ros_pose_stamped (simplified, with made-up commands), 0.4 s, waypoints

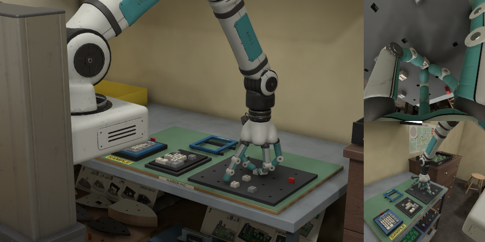R 592 -76 27, 0 0 -100, 11 -99 0, 15, tips 0 -15 133, 102 -33 138, 9 13 133, -9 13 133, -103 -33 138. Base. Camera -658 -990 640, 69 66 -29, 69 -72 0
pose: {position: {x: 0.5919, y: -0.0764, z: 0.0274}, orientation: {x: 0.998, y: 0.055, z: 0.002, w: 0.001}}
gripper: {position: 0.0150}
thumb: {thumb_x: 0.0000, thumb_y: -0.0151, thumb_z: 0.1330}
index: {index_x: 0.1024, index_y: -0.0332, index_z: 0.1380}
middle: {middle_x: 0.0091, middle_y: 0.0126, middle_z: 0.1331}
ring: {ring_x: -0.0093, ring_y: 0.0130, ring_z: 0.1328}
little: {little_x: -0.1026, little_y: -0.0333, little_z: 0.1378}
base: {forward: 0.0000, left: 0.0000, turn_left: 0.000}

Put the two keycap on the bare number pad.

pose: {position: {x: 0.5914, y: -0.0765, z: 0.0290}, orientation: {x: 0.998, y: 0.055, z: 0.001, w: 0.001}}
gripper: {position: 0.0000}
thumb: {thumb_x: 0.0000, thumb_y: -0.0099, thumb_z: 0.1290}
index: {index_x: 0.0935, index_y: -0.0303, index_z: 0.1437}
middle: {middle_x: 0.0059, middle_y: 0.0075, middle_z: 0.1292}
ring: {ring_x: -0.0063, ring_y: 0.0081, ring_z: 0.1291}
little: {little_x: -0.0928, little_y: -0.0304, little_z: 0.1435}
base: {forward: 0.0000, left: -0.0001, turn_left: 0.000}
